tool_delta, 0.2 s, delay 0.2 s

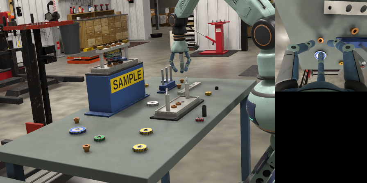R 193 367 1944, 0 100 0, -86 0 -50, 40, tips 0 -28 147, 24 14 146, -24 14 147. Base. Camera 438, -2 23 97, 100 8 0

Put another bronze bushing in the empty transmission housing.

R495497509500499500501i500501500m500500500 B500500500
